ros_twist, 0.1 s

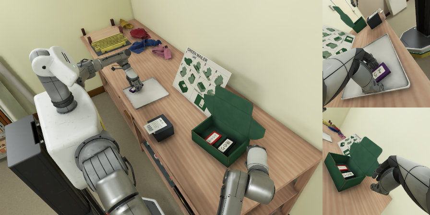R 577 -344 212, 36 31 -88, 67 57 47, 16, tips 16 34 134, 25 66 135, 6 67 135, -11 68 131. L 489 642 21, 0 0 -100, -20 98 0, 59, tips 13 -13 134, 25 -88 136, 7 -89 135, -11 -89 132. Base. Camera 92 -659 1016, 30 67 -68, 85 -51 -13

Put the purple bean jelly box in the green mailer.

right_twist: {linear: {x: 0.000, y: 0.000, z: 0.000}, angular: {x: 0.00, y: 0.00, z: 0.00}}
right_gripper: {position: 0.016}
right_thumb: {thumb_x: 0.000, thumb_y: 0.000, thumb_z: 0.000}
right_index: {index_x: 0.000, index_y: 0.000, index_z: 0.000}
right_middle: {middle_x: 0.000, middle_y: 0.000, middle_z: 0.000}
right_ring: {ring_x: 0.000, ring_y: 0.000, ring_z: 0.000}
left_twist: {linear: {x: 0.000, y: 0.000, z: 0.000}, angular: {x: 0.00, y: 0.00, z: 0.00}}
left_gripper: {position: 0.052}
left_thumb: {thumb_x: 0.010, thumb_y: -0.040, thumb_z: 0.000}
left_index: {index_x: 0.000, index_y: 0.030, index_z: 0.000}
left_middle: {middle_x: 0.000, middle_y: 0.030, middle_z: 0.000}
left_ring: {ring_x: 0.000, ring_y: 0.030, ring_z: 0.000}
cmd_vel: {linear: {x: 0.000, y: 0.000}, angular: {z: 0.00}}
